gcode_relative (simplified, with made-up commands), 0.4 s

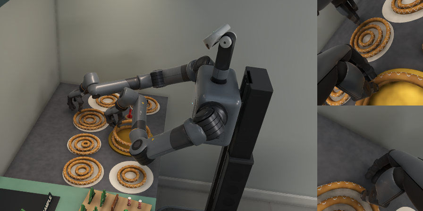R 731 -271 42, -8 2 -100, 94 -34 -8, 25, tips 17 26 123, 25 68 125, 6 68 125, -13 41 67. L 491 -146 70, -17 6 -98, -93 33 18, 6, tips 17 -30 123, 24 -53 124, 6 -52 124, -14 -43 56. Base. Camera 267 1317 1233, 1 -82 -57, -99 -9 11

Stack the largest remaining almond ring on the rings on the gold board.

T1 G91 G1 X-0.2 Y0.2 Z-17.1 A0.0 B0.0 C0.0 S25.4
T2 G91 G1 X1.5 Y3.5 Z-18.3 A0.3 B0.5 C0.0 S0.0
T2 M100 (index) 0.0 -1.0 0.8
